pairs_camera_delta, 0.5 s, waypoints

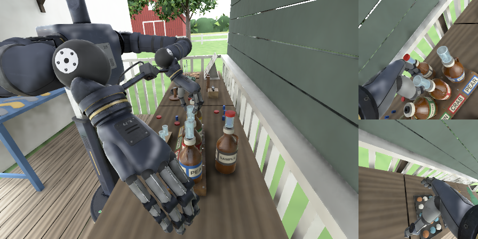R -37 117 283, 6 87 48, 76 27 -59, 96, tips 15 -26 115, 21 120 115, 4 120 116, -13 121 113, -28 116 93. L 45 -44 677, 9 87 49, -89 -15 43, 23, tips 15 -28 124, 24 -66 125, 6 -67 125, -10 -43 56, -22 -41 51. Base. Camera 583, -6 -87 -48

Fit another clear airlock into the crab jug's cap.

R: position x=+0 y=+0 z=+0 thumb thumb_x=+0 thumb_y=+0 thumb_z=+0 middle middle_x=+0 middle_y=+0 middle_z=+0 ring ring_x=+0 ring_y=+0 ring_z=+0 little little_x=+0 little_y=+1 little_z=-1 | L: position x=+0 y=+5 z=+3 rotation rx=+0.0 ry=+0.0 rz=+0.0 grip=-15 thumb thumb_x=+4 thumb_y=-25 thumb_z=-9 index index_x=-3 index_y=+15 index_z=-5 middle middle_x=+0 middle_y=+12 middle_z=-5 ring ring_x=+0 ring_y=+0 ring_z=+0 little little_x=+1 little_y=+1 little_z=+1 | base forward=+0 left=+0 turn_left=+0.0
